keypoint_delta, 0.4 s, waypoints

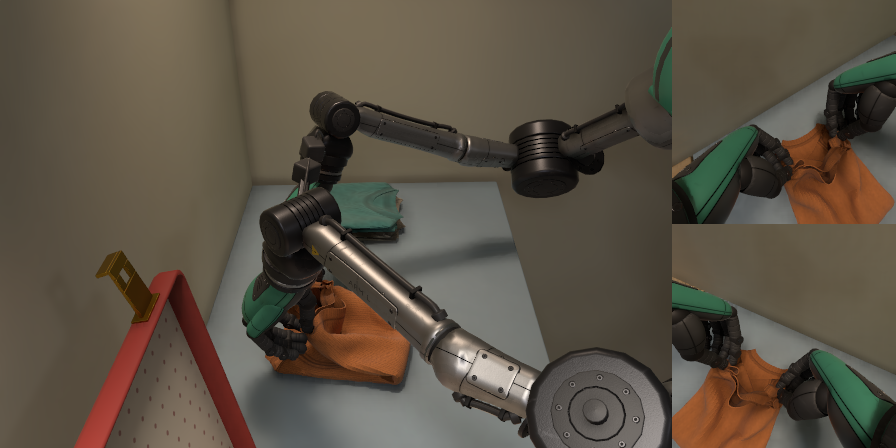R -55 560 772, 33 88 -34, -93 37 5, 0, tips 14 48 121, 20 59 127, 4 48 123, -13 48 122, -27 51 109. L -66 561 666, 41 88 25, 91 -37 -20, 0, tips 16 -46 121, 22 -58 126, 3 -53 124, -12 -51 122, -27 -53 110. Base. Camera 630, -3 53 85, 100 5 0

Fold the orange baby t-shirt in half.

R490521500507497501507498502t505521488i500478491m500497499r500500500l500500500 L490521503510495495502500496t503477488i498519492m501506497r500500500 B500500500
